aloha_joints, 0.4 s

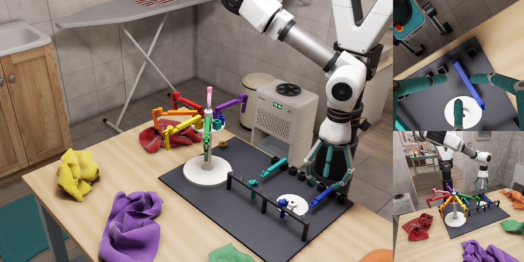R joints 90 1 -116 104 84 -65 79, 425 154 74, -1 -1 -100, 91 42 -1, 43, tips 0 -28 200, 24 14 199, -25 14 200. Torso joints 484. Base. Camera 1308 514 803, -61 -58 -54, -69 72 0
[1.578, 0.012, -2.026, 1.807, 1.466, -1.133, 1.384, 0.25, 0.000, -0.028, 0.200, 0.024, 0.014, 0.199, -0.025, 0.014, 0.200, 0.484, 0.000, 0.000, 0.000]

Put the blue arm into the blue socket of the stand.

[1.562, -0.012, -2.029, 1.779, 1.455, -1.128, 1.372, 0.25, 0.000, -0.028, 0.200, 0.024, 0.014, 0.199, -0.024, 0.014, 0.200, 0.484, 0.000, 0.000, 0.000]
